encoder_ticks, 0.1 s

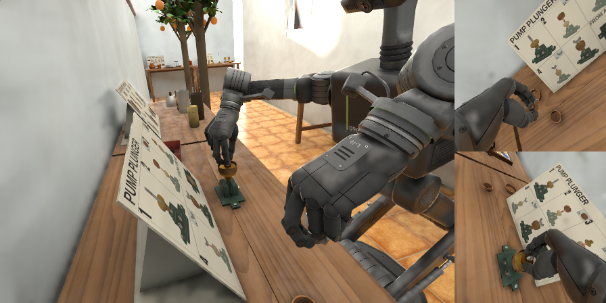R joints 95 50 -70 119 75 -73 29, 490 -117 124, 0 0 -100, 76 65 0, 13, tips 15 31 124, 24 59 126, 6 60 125, -10 42 56, -22 42 51. L joints 109 65 -75 119 78 -81 44, 501 252 187, 0 -1 -100, -98 17 0, 15, tips 15 -30 125, 23 -60 125, 6 -60 125, -10 -43 56, -22 -42 51. Torso joints 155. Base. Camera 678 429 416, -30 -86 -42, -93 35 -5
3125,2614,1256,3404,2906,1223,2377,13,15,31,124,24,59,126,6,60,125,-10,42,56,-22,42,51,3293,2791,1196,3399,2935,1131,2551,15,15,-30,125,23,-60,125,6,-60,125,-10,-43,56,-22,-42,51,155,0,0,2048

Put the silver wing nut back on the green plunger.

3122,2614,1254,3405,2902,1225,2377,0,17,48,119,22,49,123,6,52,122,-11,42,57,-22,42,50,3294,2791,1196,3399,2935,1130,2551,0,17,-43,121,22,-52,122,6,-56,123,-11,-43,56,-22,-42,51,155,0,0,2048
